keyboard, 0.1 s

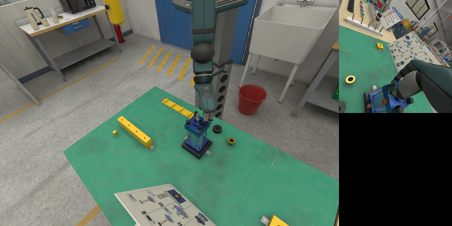R 93 464 397, 0 100 0, -4 0 -100, 2, tips 14 34 125, 16 58 125, 6 45 71. Base. Camera 645, -8 72 69, 99 11 0

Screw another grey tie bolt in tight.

> z2 thumb -1 -8 1 index -1 7 1
